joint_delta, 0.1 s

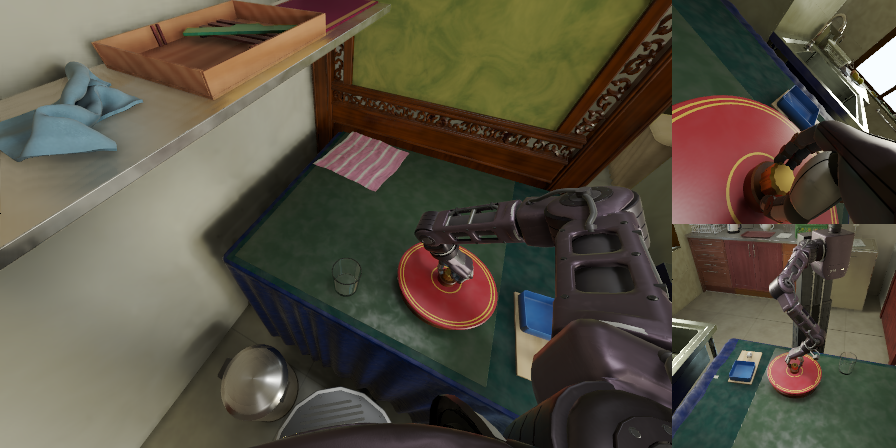R joints 79 49 -126 87 70 -81 165, 403 -369 97, -1 0 -100, -44 -90 0, 31, tips 13 17 104, 20 61 105, 5 61 105, -8 34 55, -18 33 50. Torso joints 824. Base. Camera 126 -14 725, 62 -9 -78, -15 -99 0

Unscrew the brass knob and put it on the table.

R501502496508487504493482t500504500i500496500m500496500r500500500l500500500
